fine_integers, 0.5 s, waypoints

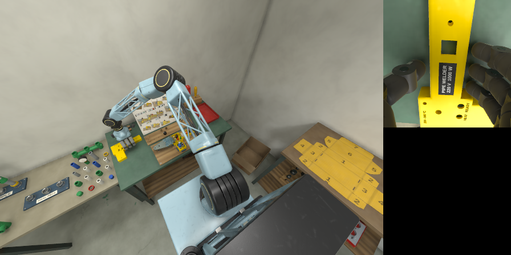R 735 308 15, 1 0 -100, -99 -11 -1, 58, tips 0 -42 176, 30 40 178, 0 40 178, -30 40 178. Base. Camera 6 165 874, 55 -32 -77, -51 -86 0
73502,30805,1477,-23338,20982,-63,5837,0,-4155,17575,3035,3986,17794,0,4012,17779,-3034,3980,17832,0,0,0

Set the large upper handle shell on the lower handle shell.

73536,30725,1414,-23335,20979,-58,4191,0,-3293,17583,3034,3083,17798,0,3126,17784,-3034,2956,17836,5,-1,-8
